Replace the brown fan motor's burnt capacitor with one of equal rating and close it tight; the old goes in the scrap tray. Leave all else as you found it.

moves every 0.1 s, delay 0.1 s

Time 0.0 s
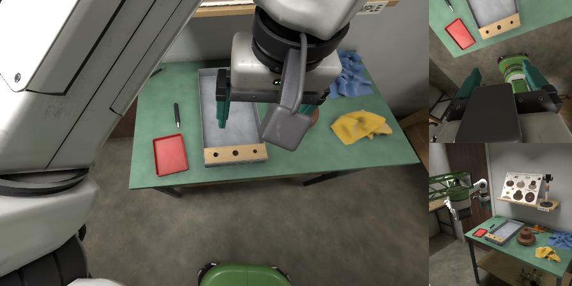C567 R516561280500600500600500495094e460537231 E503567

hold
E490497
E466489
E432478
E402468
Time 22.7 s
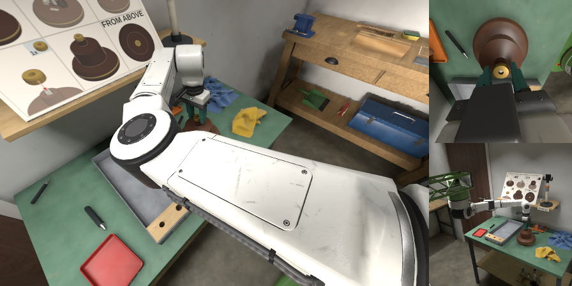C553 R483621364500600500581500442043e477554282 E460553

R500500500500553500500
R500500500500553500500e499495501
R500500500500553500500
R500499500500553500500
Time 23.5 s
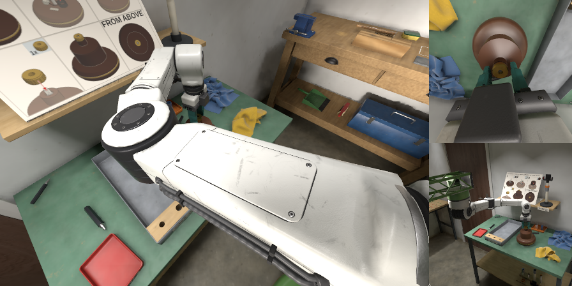C553 R483621364500600500457500410043e476550283 E460553

R501500500500459500500
R500499499500449500500e500503499
R500499499500447500500
R500499500500447500500
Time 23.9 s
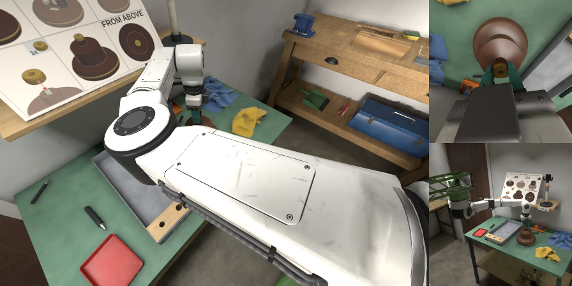C553 R483621364500600500504500400033e477551283 E460553

R500499500500447500500e501503500
R500499500500447500500
R500499500500447500500
R500499500500447500500e501504499
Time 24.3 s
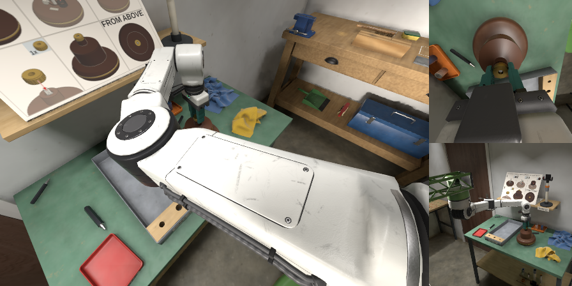C553 R483621364500600500572500431033e477553282 E460553

R500499500500447500500
R500499500500447500500
R500499500500448500500e501503500
R500499500500448500500
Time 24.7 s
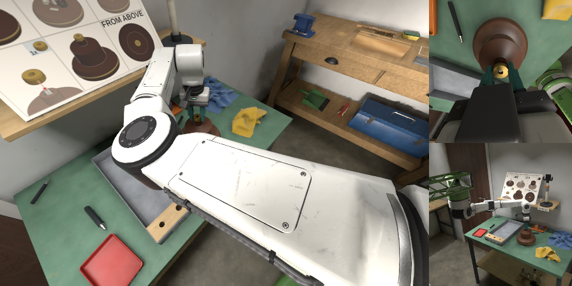C553 R484621364500600500600500491033e478556282 E460553

R499499500500447500500
R499499500500447500500e501505500
R499499500500447500500
R499499500500447500500
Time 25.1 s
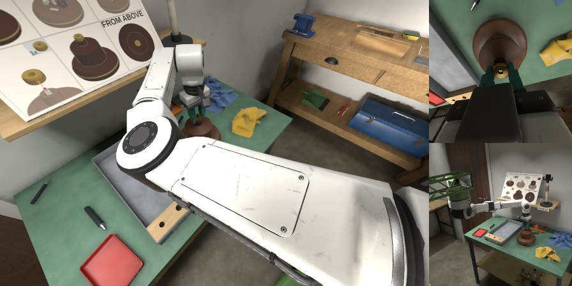C553 R484621364500600500572500569033e478557282 E460553

R499499500500447500500e502504500
R499499500500447500500
R499499500500447501500
R499499500500447501500e502506500
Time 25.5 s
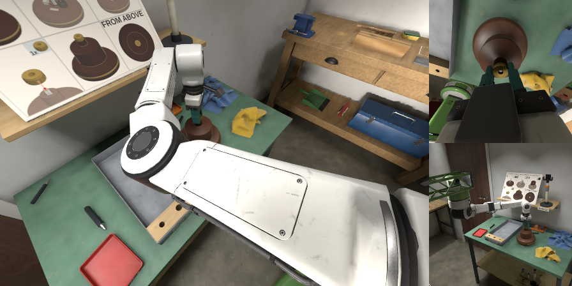C553 R484621364500600500504500600033e479560282 E460553

R499499499500447500500
R499499499500447500500
R499499499500451500500e502505499
R499499499500469500500
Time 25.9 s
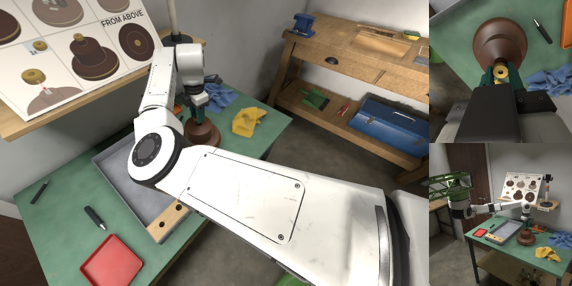C553 R484621364500600500433500574033e480563282 E460553

R499499499500488500500
hold
hold
R500499500500500500500
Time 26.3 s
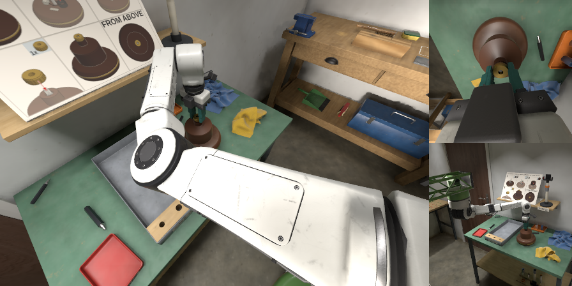C553 R484621365500600500415500553033e481564282 E460553

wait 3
R499500499500502500514
R499500499500507500510
R499499499500524500500
R499499499500542500500
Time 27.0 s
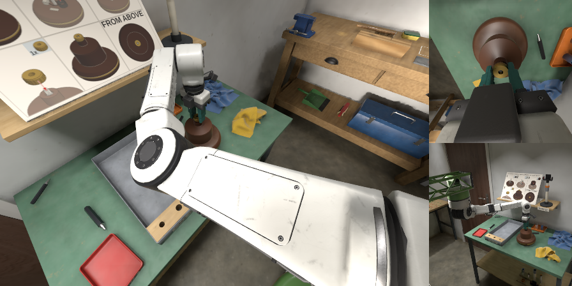C553 R484621365500600500420500559033e481564282 E460553

R499499499500551500500e496491500
R500500499500553500500
R501500500500553500500
R501500500500553500500e498494502
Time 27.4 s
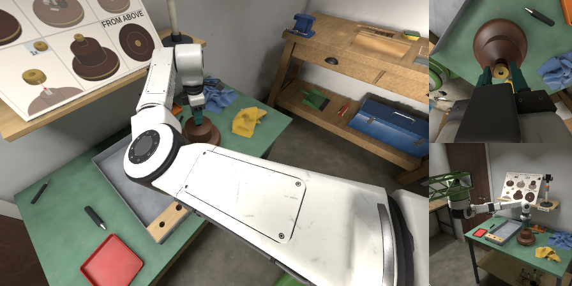C553 R483621364500600500470500595043e479561281 E460553

R500499500500553500500
R500499500500552500500e497491501
R501500500500552500500
R500500500500553500500
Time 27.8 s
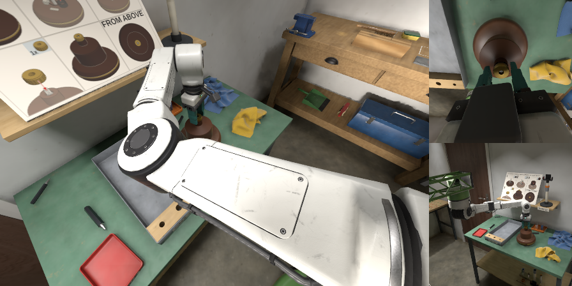C553 R483621364500600500553500585043e478558282 E460553

R500500500500553500500
R500499500500553500500e498493501
R501499500500553500500
R500499500500553500500
